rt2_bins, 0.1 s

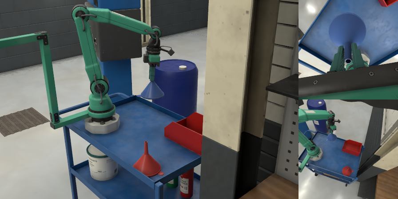R 132 215 1094, -4 -7 -100, 85 -52 0, 17. Camera 1329 -806 1661, -70 59 -40, 65 76 -2

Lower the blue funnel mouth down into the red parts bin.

0 139 133 128 128 128 123 255
